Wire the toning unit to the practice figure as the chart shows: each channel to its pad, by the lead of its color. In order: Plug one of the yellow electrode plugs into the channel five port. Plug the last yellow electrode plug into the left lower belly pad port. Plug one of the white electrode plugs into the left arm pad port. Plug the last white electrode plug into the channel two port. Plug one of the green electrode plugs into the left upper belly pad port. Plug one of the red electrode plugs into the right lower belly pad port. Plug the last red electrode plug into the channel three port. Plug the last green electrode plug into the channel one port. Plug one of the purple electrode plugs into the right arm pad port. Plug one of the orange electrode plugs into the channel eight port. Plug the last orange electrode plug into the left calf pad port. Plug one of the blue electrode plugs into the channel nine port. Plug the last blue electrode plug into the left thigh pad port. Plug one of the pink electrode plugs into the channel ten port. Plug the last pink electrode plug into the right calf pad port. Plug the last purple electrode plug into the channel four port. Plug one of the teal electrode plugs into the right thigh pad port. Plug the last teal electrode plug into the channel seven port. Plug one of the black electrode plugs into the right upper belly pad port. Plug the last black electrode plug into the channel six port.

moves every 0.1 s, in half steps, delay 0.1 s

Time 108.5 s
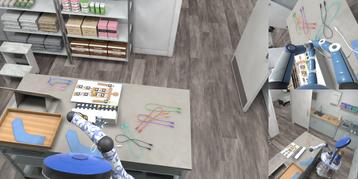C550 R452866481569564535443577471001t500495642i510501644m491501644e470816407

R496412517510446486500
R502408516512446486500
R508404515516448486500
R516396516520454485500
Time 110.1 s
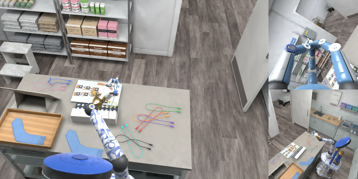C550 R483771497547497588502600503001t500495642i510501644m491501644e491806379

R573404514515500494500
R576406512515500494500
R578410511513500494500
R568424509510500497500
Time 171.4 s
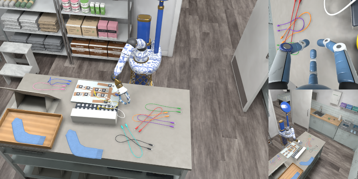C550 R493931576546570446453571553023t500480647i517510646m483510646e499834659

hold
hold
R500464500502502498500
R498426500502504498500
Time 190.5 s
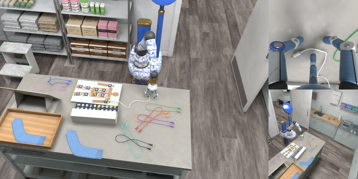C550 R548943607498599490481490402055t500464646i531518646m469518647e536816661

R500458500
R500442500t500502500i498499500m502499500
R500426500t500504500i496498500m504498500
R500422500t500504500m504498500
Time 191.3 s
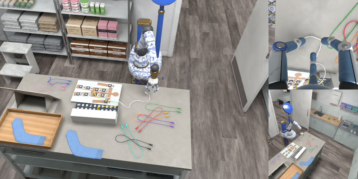C550 R548924606498599490481490402042t500471646i525515646m475515647e532810673

R498500500504498502500t500504499i495497498m506497498
R489508493517480511500t500500501i500500501m500500501
R481514486532462517500t500503501i498499501m503499501
R479516486540454521500t500503501i498499501m502499501e528538425
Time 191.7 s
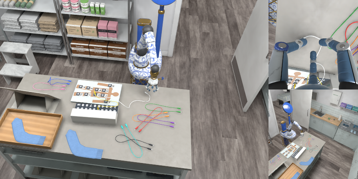C550 R546924606495600495487495401034t500474646i521512645m479512645e532812670

R481514488544452518500t500505500i497498500m504498500e530546425
R483512487545454516500t500502499m502498499
R483514487547456514500t500511496i487492494m514492494
R483516489549458512500t500502500i499500500m501499500
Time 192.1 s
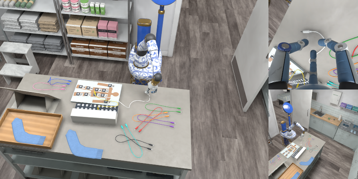C550 R541927604476593526525532409026t500479646i518511646m482510646e539825649

R481516488551462510500t500504499i495497498m505497498
R477518486551466508500t500496502i504503503m495503503
R477520486547472506500
R483512493529486506500
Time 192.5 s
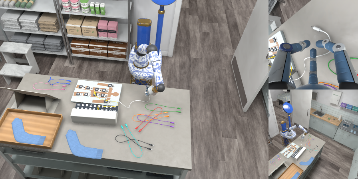C550 R536930601459576551543565438019t500482646i515509645m486508645e542842634

R494504499510496503500
hold
Ri501500500
R500502506500498500500
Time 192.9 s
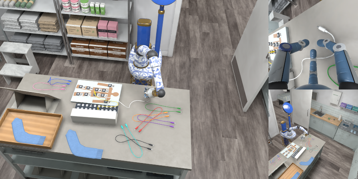C550 R534931601456570555545571445023t500480646i517510646m483510647e542845632

R503514534498490500500
R507526560498480500500
R507534560498480500500
R506540544500484500500
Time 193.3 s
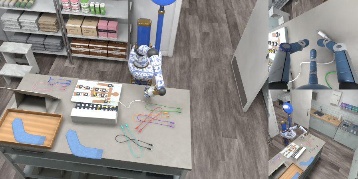C550 R535935609450571550550571450024t500480646i517510646m483510647e545839637

R502538524500490500500
R503532510
R500526504
R498520500
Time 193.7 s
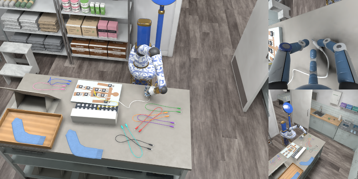C550 R536943614447571547553571453024t500480646i517510646m483510647e547841636

R500510500
R498506500
Ri500504501m499504501
hold
Ri500505502m498506502
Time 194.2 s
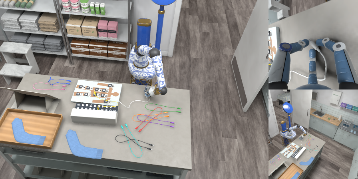C550 R536945614447571547553570453021t500480646i517507645m484507645e547842635

R500498500i500506502
R502492498i500507502m498507502
R502496498m498507502
R502502498t500503500i498500501m501501501
R500510498t500505500i496497500m504498500
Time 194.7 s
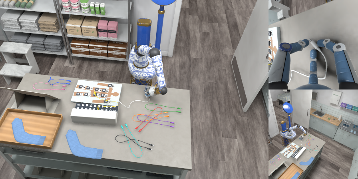C550 R536944614447571547553571453023t500480646i516510647m483510647e547842636

R500516500t500505500i495497500m504497500
R498514500t500505500i495498500m505499500
R498512500t500505500i496500501m504501501
Rt500505500i500504501m499505501
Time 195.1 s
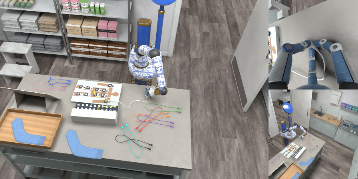C550 R537946613447571547553571453010t500486647i512502646m487502645e548843635

R498510502t500508496i489499495m511500496
Rt500517489i478493486m522494487
Rt500516490i480494488m520495489
Rt500515492m518496490
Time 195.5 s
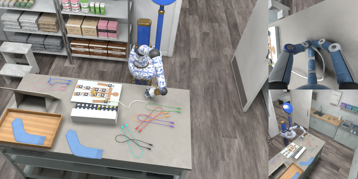C550 R536946613447571547552571453006t500488646i510500645m489501644e548843635

Ri482496490
Rt500509495i487500494m514499494
R498508500t500504498i493503498m508503498
R498498500t500502499i496505499m505505499
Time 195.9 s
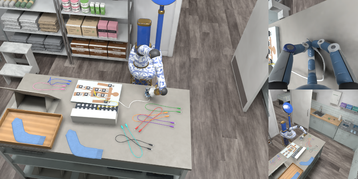C550 R536946613447570547552571453004t500489645i509499644m489499644e548843635

R498486500
R500476500i494503499m506503499
R500474500t500502500i493499498m506499498
R500484500t500502499i492497496m507498497
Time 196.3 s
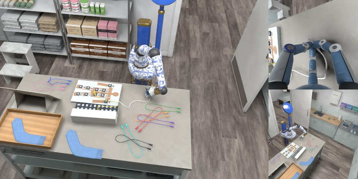C550 R536943613447571547553570453004t500491644i510504645m490504645e547840636

Rt500503499i491497496m508497496
Rt500503498i490496494m509497495
Rt500503498i489496494m511496494
Rt500504498i488496493m512496494
